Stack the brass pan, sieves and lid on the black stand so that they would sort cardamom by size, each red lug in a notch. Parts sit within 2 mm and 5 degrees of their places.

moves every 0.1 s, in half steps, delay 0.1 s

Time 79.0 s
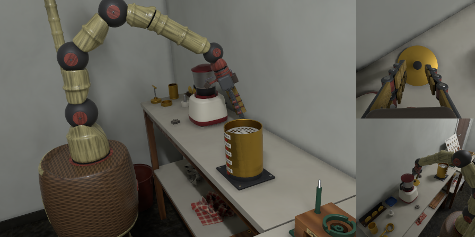C521 R556624564535594495487500401041e440507550

hold
R500498496
R500498494
R500498494
hold
hold
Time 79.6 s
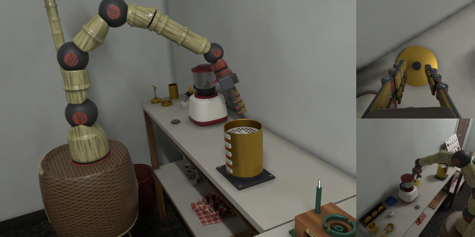C521 R556624564535594495487500401041e440507550

R494506498
R492514496502500502500
R496522496
R504522496
R508526496
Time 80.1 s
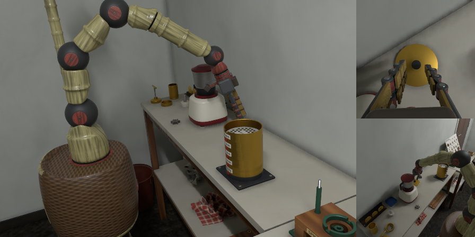C521 R556628563534594496487501401041e442508550

R510526496
R506520498
R502512498
R500504498
hold
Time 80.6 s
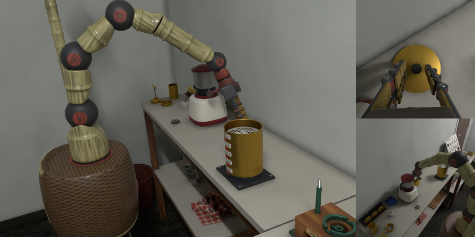C521 R557634563534594496487501401041e445511550

hold
hold
R498496498500500500469
hold
hold
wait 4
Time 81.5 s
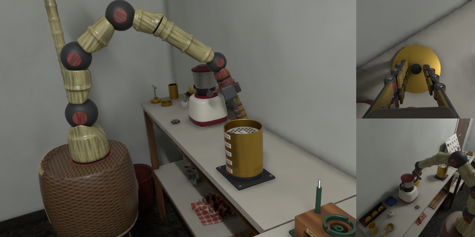C521 R557634563534594496487501401026e445511550

hold
hold
hold
hold
hold
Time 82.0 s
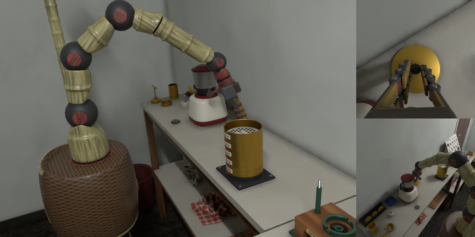C521 R557634563534594496487501401021e445511550

R498480496
R496450490
R494416472
R489398450
R487394428
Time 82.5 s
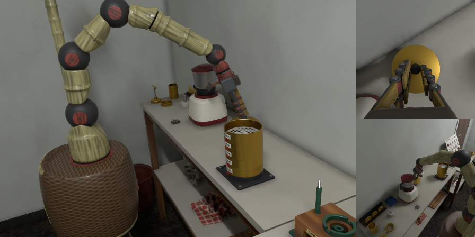C521 R557620558534594496487501401021e439506547

R485398414500500502500
R483408406
R480414400500500504500
R478422394
R478428390
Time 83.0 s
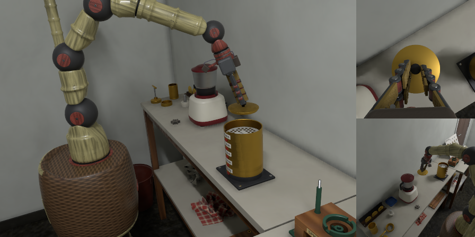C521 R553597534532595498487502401021e428499540

R476436386498502502500
R476444384
R476450380498500502500
R474458378498500502500
R472466376498502504500
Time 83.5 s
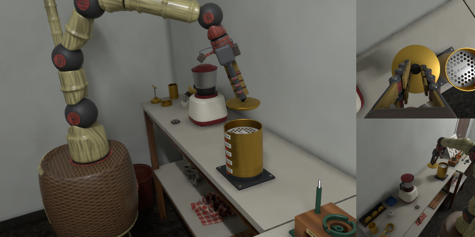C521 R547583504531595498487502401021e424497532

R474474376
R474490386
R478504402500500500500
R483520432
R491530466
